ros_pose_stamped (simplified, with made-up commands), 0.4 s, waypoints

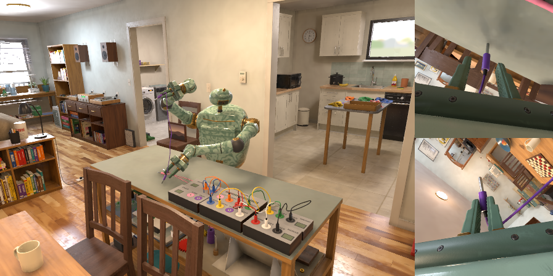R 633 -152 539, 90 -40 -18, 11 60 -80, 12. L 677 -120 57, 67 -47 -58, 38 88 -28, 42. Base. Camera 2008 837 758, -86 -43 -28, -44 90 -3
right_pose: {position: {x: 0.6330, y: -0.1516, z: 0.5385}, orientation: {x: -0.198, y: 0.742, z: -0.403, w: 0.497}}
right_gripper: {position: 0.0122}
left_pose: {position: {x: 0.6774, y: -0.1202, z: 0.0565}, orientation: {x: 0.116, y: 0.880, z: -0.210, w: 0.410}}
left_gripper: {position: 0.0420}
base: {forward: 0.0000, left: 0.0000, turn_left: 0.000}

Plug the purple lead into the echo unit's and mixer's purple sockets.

right_pose: {position: {x: 0.6328, y: -0.1517, z: 0.5386}, orientation: {x: -0.198, y: 0.742, z: -0.403, w: 0.498}}
right_gripper: {position: 0.0000}
left_pose: {position: {x: 0.7037, y: -0.1297, z: 0.0445}, orientation: {x: 0.116, y: 0.878, z: -0.212, w: 0.414}}
base: {forward: 0.0000, left: -0.0001, turn_left: 0.000}
